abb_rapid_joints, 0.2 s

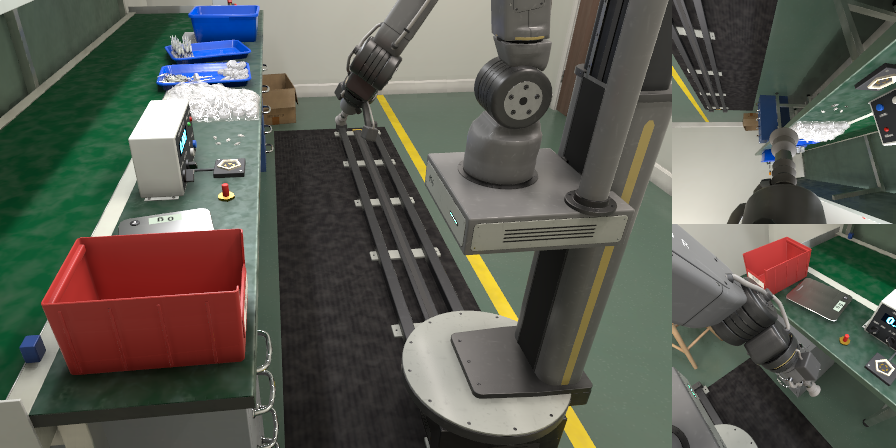R joints 1 1 2 145 -70 41 -58, 375 -116 402, 25 -61 -76, 89 45 -7, 40. Torso joints 399. Base. Camera 505 952 801, -10 -85 -52, -99 11 0
MoveAbsJ [1.1,1.2,2.1,145.3,-70.3,40.6,-58.2], vmax, fine, tool0;
g_MoveTo 40.0;
Set_torso [398.8];
Set_base [0.0,0.0,0.0];

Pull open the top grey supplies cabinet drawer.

MoveAbsJ [0.1,0.2,1.2,145.1,-68.9,41.0,-59.9], vmax, fine, tool0;
Set_torso [374.0];
Set_base [0.0,0.2,0.0];
